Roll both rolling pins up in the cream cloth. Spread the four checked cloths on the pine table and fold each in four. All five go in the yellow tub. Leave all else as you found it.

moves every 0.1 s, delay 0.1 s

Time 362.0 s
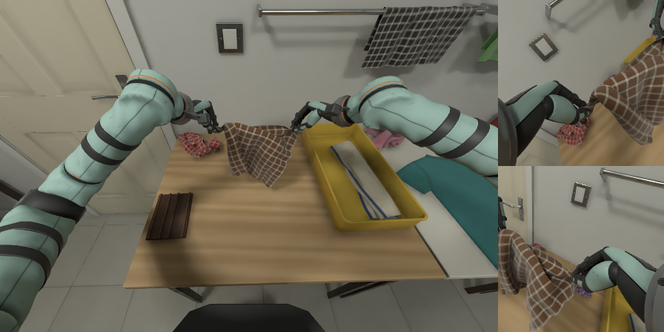C548 R531576352448585506489487599000t514539602i519549605m504543603e613556280 L474576353524596514484518403000t515460603i519455606m504469601e405578293 E500540

R502477525501501504500 L498477524
R502479524500502503500 L499478524
R501483519500502502500 L499482519501499499500
R500488513500501502500 L499487513
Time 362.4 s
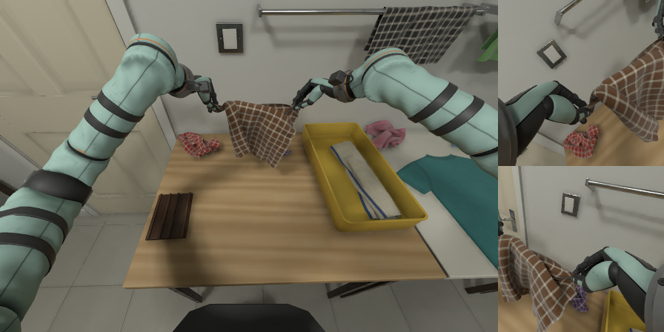C548 R532566364443582507492486599000t514539602i519549605m504543603e608554285 L474566364524596516485519403000t515460603i519455606m504469601e410571298 E500540

R501493506 L498492506501499500500
hold
hold
hold
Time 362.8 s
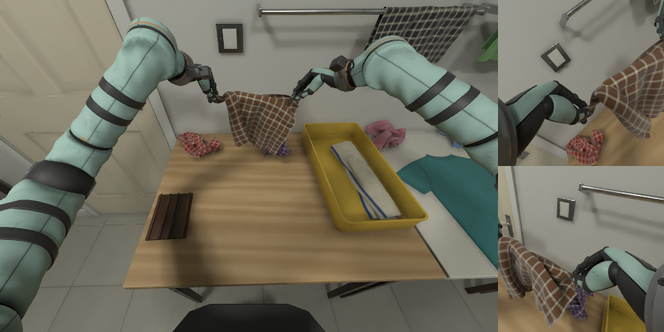C548 R532563368441580507493486599000t514539602i519549605m504543603e606553287 L474563368524596516486520403000t515460603i519455606m504469601e412568300 E500540

R500500499
hold
hold
hold
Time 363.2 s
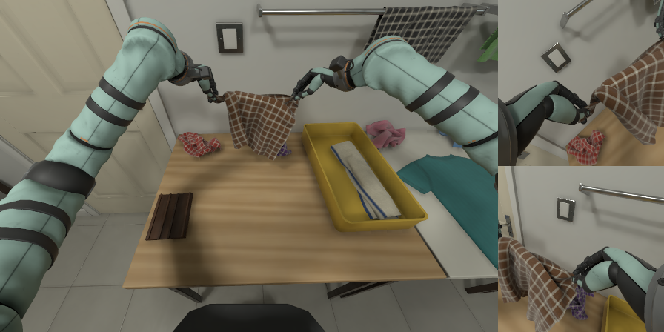C548 R532563368441580507493486599000t514539602i519549605m504543603e606553287 L474563368524596517486520403000t515460603i519455606m504469601e412568300 E500540

hold
hold
hold
hold
